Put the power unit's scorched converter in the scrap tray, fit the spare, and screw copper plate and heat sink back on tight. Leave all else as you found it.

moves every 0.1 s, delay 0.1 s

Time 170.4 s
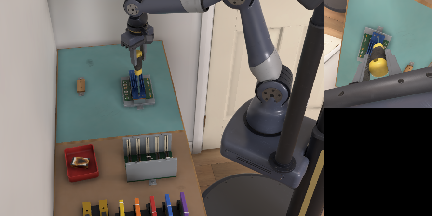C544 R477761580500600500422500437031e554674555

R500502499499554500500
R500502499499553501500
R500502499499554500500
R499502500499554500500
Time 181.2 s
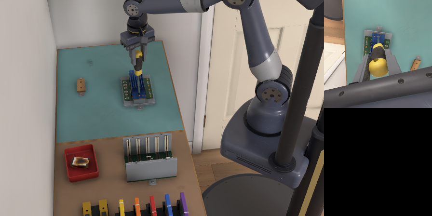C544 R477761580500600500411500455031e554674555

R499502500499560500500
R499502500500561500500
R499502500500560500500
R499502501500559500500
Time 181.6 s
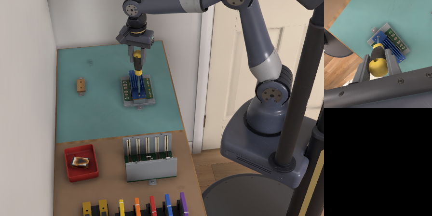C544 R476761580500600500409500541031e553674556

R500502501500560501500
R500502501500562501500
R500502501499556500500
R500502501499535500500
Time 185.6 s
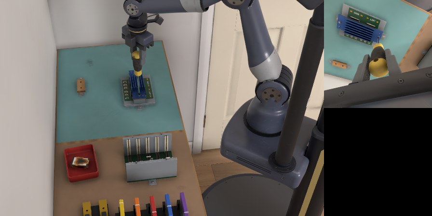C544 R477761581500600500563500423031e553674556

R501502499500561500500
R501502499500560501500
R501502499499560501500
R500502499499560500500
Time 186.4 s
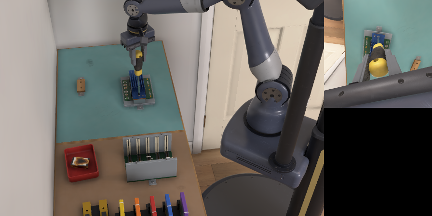C544 R477761580500600500411500455031e554674555

R499502500499560501500
R499502500500560500500
R499502500500561500500
R499502501500560500500
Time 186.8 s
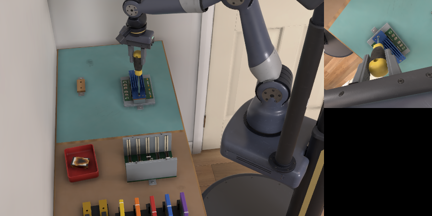C544 R476761580500600500409500540031e553674556

R500502501500561501500
R500502501500561501500
R500502502499556500500
R500502501499536500500
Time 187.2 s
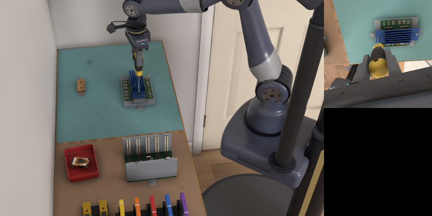C544 R476761580500600500473500596031e553674556

R500502500500514500500
hold
hold
R501498500500498501500
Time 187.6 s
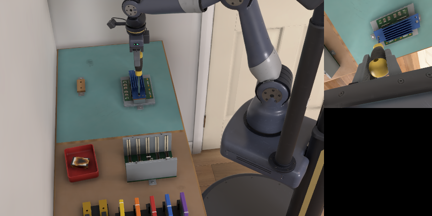C544 R475761580500600500494500600031e552675556

R501494500500491501500
R501494500500472501500
R501497499500452500500
R502499499501443500500
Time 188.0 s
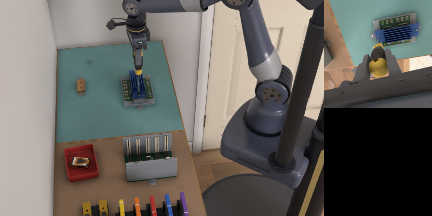C544 R475760580499600500466500594031e553674556

R502499499501441500500
R503499500500442500500
R503499500500441500500
R503499500500442500500
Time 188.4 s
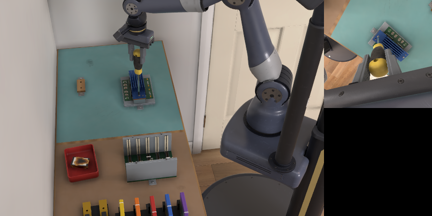C544 R476760580500600500406500534031e554674555

R502499500501441500500
R502500501501442500500
R502499502500440500500
R502499502500441500500
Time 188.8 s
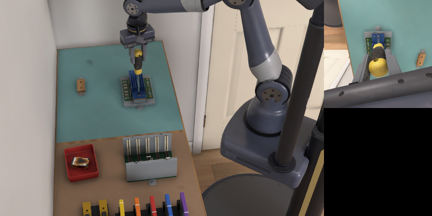C544 R477760580500600500414500448031e554674555

R502499502501442501500
R501499502501441501500
R501499502501441500500
R501500501501441500500
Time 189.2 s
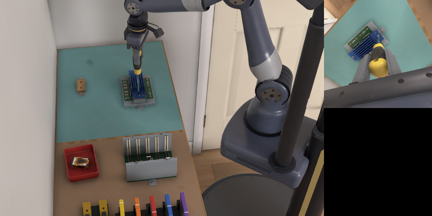C544 R477760581500600500484500401031e554674555

R501499501500440500500
R500499501500442500500
R499499502501442500500
R500499501501441500500
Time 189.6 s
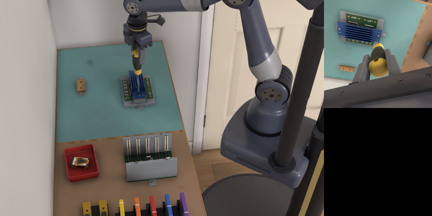C544 R476760581500600500567500426031e554674556

R500499500501441500500
R500500500500442501500
R500500500500445501500
R500503500500465500500
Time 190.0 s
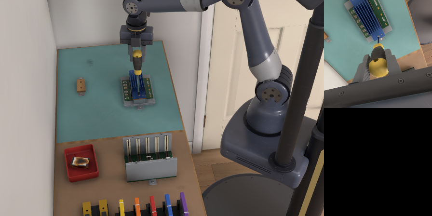C544 R476760581500600500600500503031e553674556

R501506500500491500500
R501505501500523500500
R502503501500547500500
R502502500499558500500
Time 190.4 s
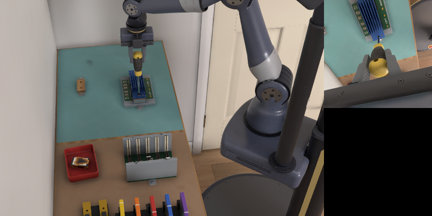C544 R476761581500600500600500499031e553675556

R502502500499559500500
R502502500499561500500
R502502499499561500500
R502502499500560500500
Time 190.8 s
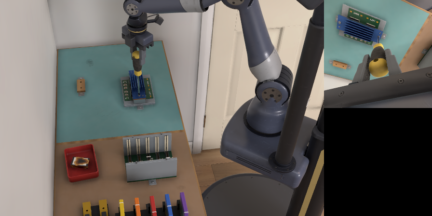C544 R477761581500600500563500422031e553674556

R501502499500560500500
R501502499499560500500
R501502499499560501500
R500502499499561501500
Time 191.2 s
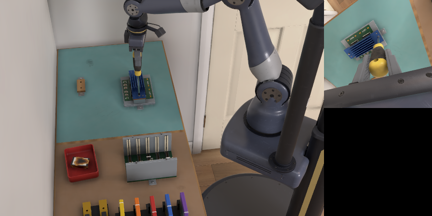C544 R477761580500600500480500402031e554674556

R500502499499561500500
R499502499499560500500
R499502499500561500500
R499502499500561500500
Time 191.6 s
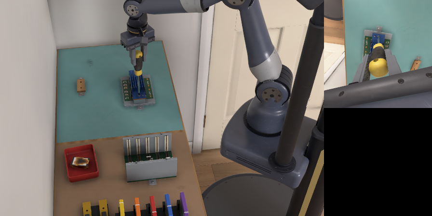C544 R477761580500600500411500454031e553674556

R499502500500561501500
R499502500500560501500
R499502500499561501500
R499502501499560500500
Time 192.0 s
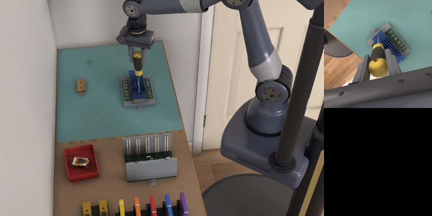C544 R476761580500600500409500541031e553674556

R499502501499560500500
R499502501500561500500
R500502501500557501500
R500502501500536501500
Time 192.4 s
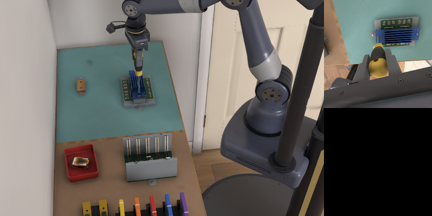C544 R475762580500600500474500597031e552675556

hold
hold
hold
R501498500500498501500
R501494500500491501500
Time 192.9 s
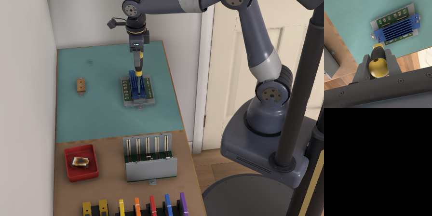C544 R475762580500600500494500600031e552675556

R501494500500472500500
R501497499500453500500
R502499499500443500500
R503499499501441501500
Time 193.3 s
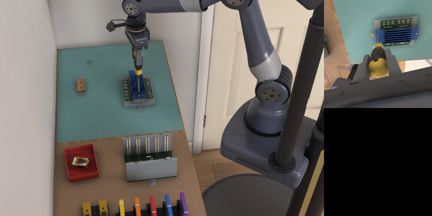C544 R475760580500600500456500590031e553674556

R503499500501442501500
R502499500500442500500
R502499501500442500500
R502500501501442500500
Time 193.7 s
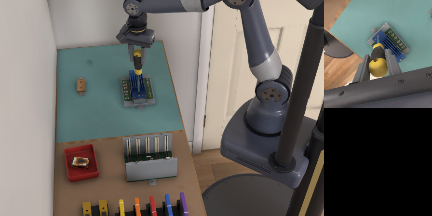C544 R476760580500600500403500522031e554674555

R503499501501441500500
R502499501501441500500
R502499501500442500500
R502499501500442500500
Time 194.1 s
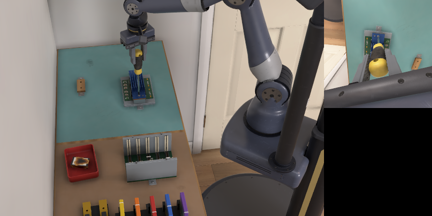C544 R477760580500600500421500439031e554674555

R501499502501441500500
R501499502501441501500
R500500502500441500500
R500499502500441500500
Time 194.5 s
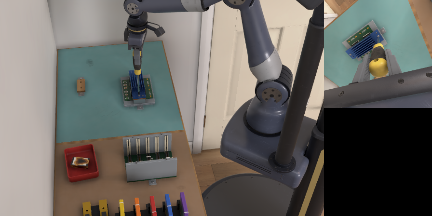C544 R477760580500600500496500400031e554674555

R500499501501441500500
R501499501501442501500
R500499501501440501500
R499499501500441500500
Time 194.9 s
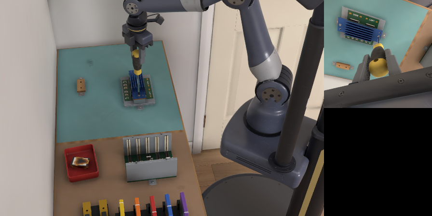C544 R476760581500600500574500433031e554674556

R499499500501440500500
R500500500501445500500
R501503500500466500500
R501507500500491500500
